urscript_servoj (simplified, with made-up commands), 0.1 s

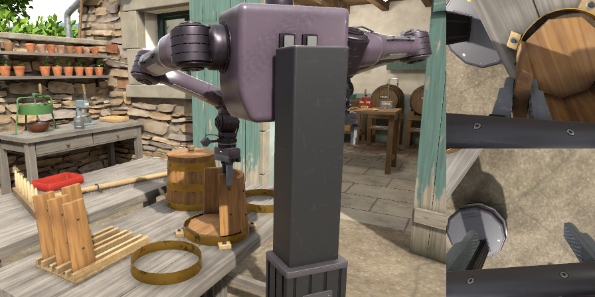R joints 116 82 -129 101 -76 1 -69, 404 -457 322, 0 1 -100, -5 -100 -1, 110. L joints 83 17 -112 102 -70 -6 94, 352 38 226, -10 4 -99, 98 16 -9, 16. Torso joints 920. Base. Camera -846 451 594, 93 -31 -19, -32 -95 -1
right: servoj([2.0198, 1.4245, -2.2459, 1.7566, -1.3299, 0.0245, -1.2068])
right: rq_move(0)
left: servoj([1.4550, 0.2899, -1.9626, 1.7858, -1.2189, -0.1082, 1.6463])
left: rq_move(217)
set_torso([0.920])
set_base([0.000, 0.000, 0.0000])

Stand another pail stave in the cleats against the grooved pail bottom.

left: servoj([1.4462, 0.2904, -1.9686, 1.7789, -1.2106, -0.1159, 1.6386])
left: rq_move(254)
set_base([0.000, 0.000, 0.0001])
